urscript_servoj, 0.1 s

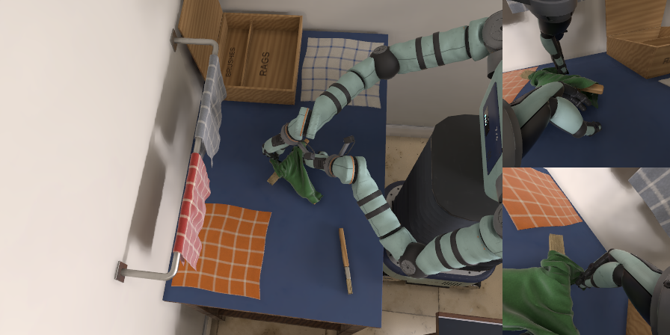R joints 67 16 -49 64 51 -79 67, 634 -2 65, -1 0 -100, 98 17 -1, 0, tips 9 38 105, 18 35 103, 5 49 109. L joints 37 17 -43 94 28 -67 98, 521 -39 23, 8 -59 -81, -99 -14 0, 33, tips 13 -17 104, 18 -63 105, 3 -63 105. Torso joints 236. Base. Camera 519 560 1364, 13 -37 -92, -99 -12 -9
servoj([1.1771, 0.2780, -0.8635, 1.1152, 0.8953, -1.3753, 1.1779]) # right
rq_move(255) # right
set_thumb([0.009, 0.038, 0.105]) # right
set_index([0.018, 0.035, 0.103]) # right
set_middle([0.005, 0.049, 0.109]) # right
servoj([0.6476, 0.2888, -0.7531, 1.6460, 0.4883, -1.1617, 1.7114]) # left
rq_move(150) # left
set_thumb([0.013, -0.017, 0.104]) # left
set_index([0.018, -0.063, 0.105]) # left
set_middle([0.003, -0.063, 0.105]) # left
set_torso([0.236])
set_base([0.000, 0.000, 0.0000])

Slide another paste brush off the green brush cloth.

set_thumb([0.015, 0.058, 0.097]) # right
set_index([0.016, 0.027, 0.098]) # right
set_middle([0.004, 0.034, 0.102]) # right
servoj([0.6315, 0.3066, -0.7519, 1.6954, 0.5007, -1.1922, 1.7232]) # left
rq_move(133) # left
set_thumb([0.013, -0.016, 0.104]) # left
set_index([0.018, -0.068, 0.105]) # left
set_middle([0.003, -0.064, 0.105]) # left
set_base([0.000, 0.000, 0.0002])
